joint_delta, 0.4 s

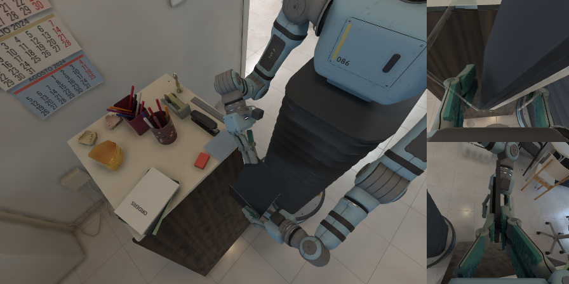R joints 13 12 126 58 -102 118, 377 -88 1093, 29 70 -65, 93 -6 35, 7. L joints 37 -3 35 54 -82 -106, 440 0 907, -7 -82 -56, -100 8 1, 70. Torso joints 488. Camera 624 60 1661, -31 -41 -86, -71 70 -8

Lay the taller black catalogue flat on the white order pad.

R534513492531484540493 L499501501504498499491
